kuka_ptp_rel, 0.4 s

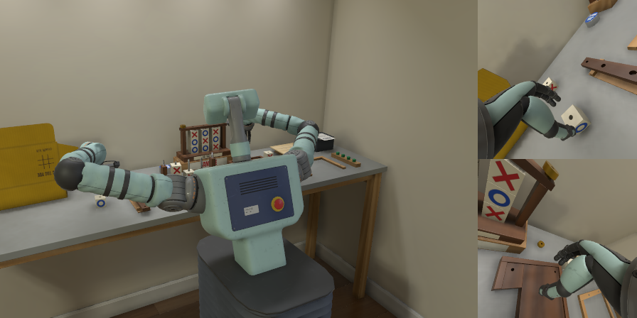R joints 102 75 -63 96 102 -116 119, 647 -314 922, 0 0 -100, 78 -63 0, 52, tips 13 7 105, 18 72 106, 3 71 105. L joints 69 113 -50 116 107 -54 41, 535 393 873, 0 0 -100, -99 13 0, 52, tips 13 -7 105, 18 -72 106, 3 -71 105. Torso joints 92. Base. Camera -990 629 1526, 82 -46 -34, -48 -88 2

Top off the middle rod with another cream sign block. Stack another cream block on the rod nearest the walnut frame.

R: PTP_REL {A1 1.09, A2 -1.84, A3 -4.20, A4 -9.94, A5 1.13, A6 -5.14, A7 10.57}
R: GRIP(52.5)
L: PTP_REL {A1 -1.02, A2 0.04, A3 -0.88, A4 0.13, A5 -1.49, A6 2.10, A7 -0.44}
L: GRIP(52.1)
